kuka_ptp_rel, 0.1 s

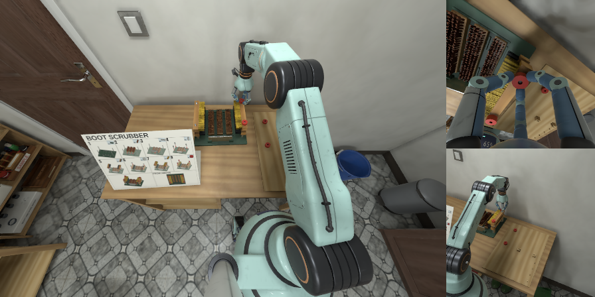R joints -9 56 53 -1 66 96, 656 108 145, 0 0 -100, 6 -100 0, 26, tips 0 -22 146, 18 10 147, -19 10 146. Torso joints 308. Base. Head 0 62. Camera 34 210 741, 47 0 -88, 0 -100 0

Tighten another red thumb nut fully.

GRIP(31.4)
SET_thumb({thumb_x 0.0, thumb_y -2.8, thumb_z 0.1})
SET_index({index_x 1.8, index_y 1.0, index_z 0.5})
SET_middle({middle_x -2.1, middle_y 1.1, middle_z 0.5})
